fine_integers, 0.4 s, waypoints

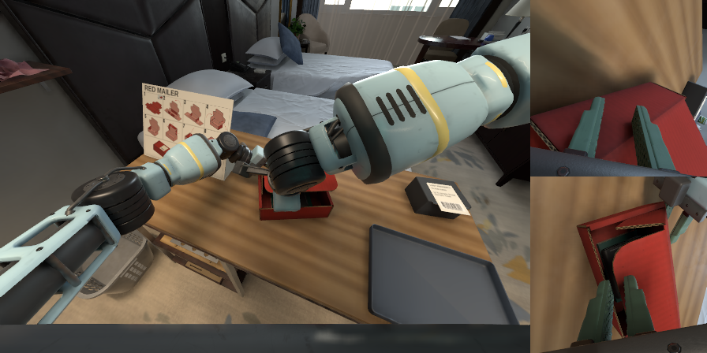R 462 -39 177, 47 0 -89, 88 2 47, 13. L 642 -33 53, 1 -77 -63, 2 -63 77, 30. Base. Head 0 47. Camera 186 0 528, 68 0 -73, 0 -100 0
46190,-3876,17730,19277,19699,4754,1321,64197,-3288,5301,22560,309,43,2985,0,0,0,0,8192

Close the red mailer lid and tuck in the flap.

51957,-3649,20016,21030,21460,1944,4000,64180,-3320,5226,22569,308,26,2985,-10,1,0,0,8188
